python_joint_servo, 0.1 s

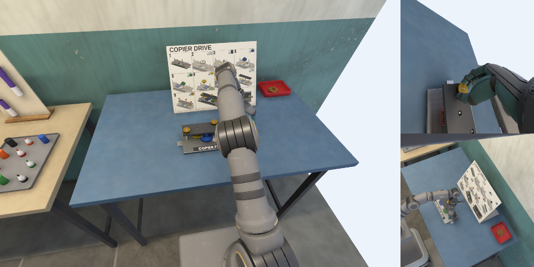R joints -9 48 -27 53 -11 103 122, 515 -118 74, 0 0 -100, -71 -70 0, 20, tips 13 22 104, 21 55 106, 5 55 105. Torso joints 441. Base. Head -9 47. Camera 19 146 573, 68 -11 -73, -16 -99 0
arm.servo_j([-0.162, 0.843, -0.474, 0.931, -0.187, 1.790, 2.125])
arm.gripper.move(0.020)
arm.move_thumb(0.013, 0.022, 0.104)
arm.move_index(0.021, 0.055, 0.106)
arm.move_middle(0.005, 0.055, 0.105)
torso.move(0.441)
base.move(0.000, 0.000, 0.000)
head.move(-0.161, 0.814)

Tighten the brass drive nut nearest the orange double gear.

arm.servo_j([-0.183, 0.809, -0.472, 0.989, -0.215, 1.737, 2.085])
arm.gripper.move(0.018)
